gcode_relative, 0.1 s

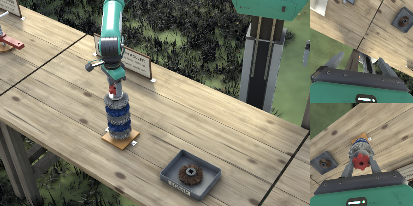R 583 -494 278, 0 0 -100, -60 -80 0, 48. L 475 249 486, 0 0 -100, 0 -100 0, 110. Camera 1862 150 1518, -69 -26 -68, -32 95 -3

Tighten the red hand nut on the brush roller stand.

T1 G91 G1 X0.1 Y-0.3 Z-0.2 A-0.2 B0.0 C-11.9 S37.9
